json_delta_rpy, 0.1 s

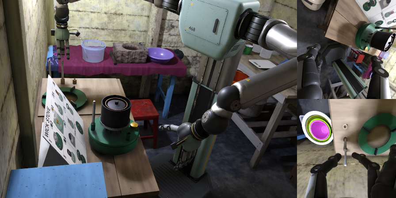R 457 -668 212, 1 1 -100, 43 90 1, 26, tips 0 -22 145, 23 103 129, 0 21 147, -23 101 130. L 543 246 224, -4 -55 -84, -7 -83 55, 126, tips 0 76 145, 23 -74 146, 0 -74 147, -23 -74 146. Base. Camera 1170 642 846, -65 -56 -52, -71 69 14

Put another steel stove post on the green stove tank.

{"right": {"position": {"x": -0.5, "y": -2.0, "z": -1.7}}}
